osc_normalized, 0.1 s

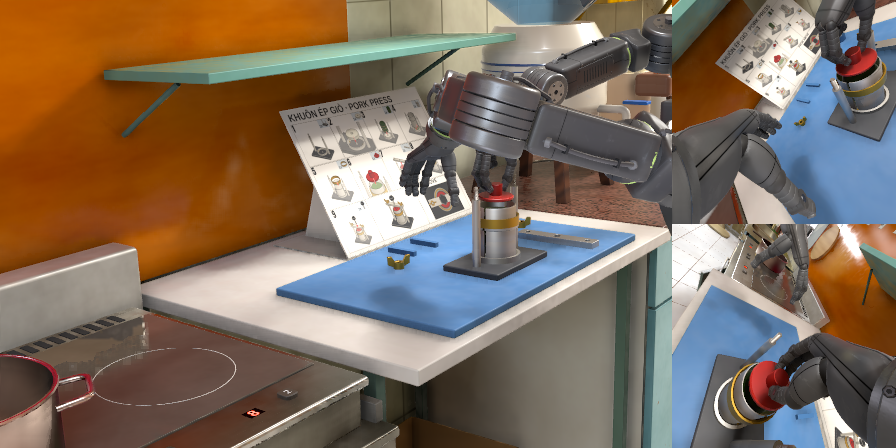R 485 5 165, 3 4 -100, 50 87 5, 17, tips 13 24 104, 20 54 105, 5 53 105, -9 36 47, -18 35 43. L 476 206 186, 0 0 -100, -91 41 0, 81, tips 12 16 101, 17 -94 102, 3 -95 103, -11 -95 100, -24 -93 82. Base. Camera -406 1464 533, 64 -73 -24, -76 -65 -5

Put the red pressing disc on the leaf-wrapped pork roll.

[0.003, 0.003, -0.025, 0.002, 0.031, 0.000, 0.97, 0.000, 0.000, 0.000, 0.000, 0.000, 0.000, 0.000, 0.000, 0.000, 0.000, 0.000, 0.000, 0.000, 0.000, 0.000, 0.000, 0.000, 0.000, 0.000, 0.000, 0.000, -1.00, 0.000, 0.000, 0.000, 0.000, 0.000, 0.000, 0.000, 0.000, 0.000, 0.000, 0.000, 0.000, 0.000, 0.000, 0.000, 0.000, 0.000, 0.000]
